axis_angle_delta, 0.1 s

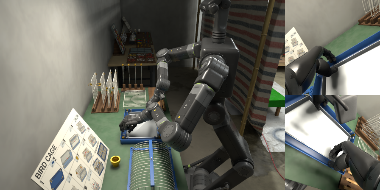R 317 -6 35, -25 -12 -96, 94 21 -27, 13, tips 15 32 125, 24 60 125, 6 61 125, -10 41 63, -22 40 57. L 447 192 36, 36 3 -93, -90 -25 -35, 19, tips 16 -29 125, 24 -61 126, 6 -64 125, -10 -41 64, -22 -40 57. Base. Camera 90 1126 752, 24 -87 -44, -97 -25 -2

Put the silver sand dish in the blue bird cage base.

right position: 0.1 0.1 2.9; rotation: 0.10 0.76 0.64 0.1; gripper: 1.4; thumb: 0.0 0.0 0.0; index: 0.0 0.0 0.0; middle: 0.0 0.0 0.0; ring: 0.0 0.0 0.2; little: 0.0 0.0 0.0
left position: 0.2 0.1 4.6; rotation: 0.54 0.83 -0.14 0.2; gripper: 2.0; thumb: 0.0 -0.3 0.0; middle: 0.1 -0.5 0.2; ring: 0.0 0.0 0.1; little: 0.0 0.0 0.1
base: 0.0 0.0 0.0
